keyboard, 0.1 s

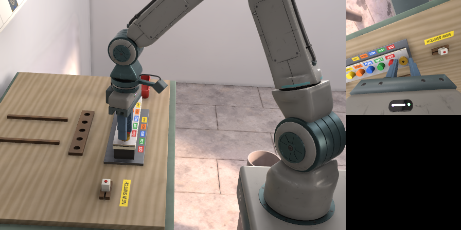R -80 692 1117, 0 100 0, -24 0 -97, 30. Base. Camera 1661, 3 50 87, 100 -5 0

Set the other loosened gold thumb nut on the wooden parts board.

> f1 e13
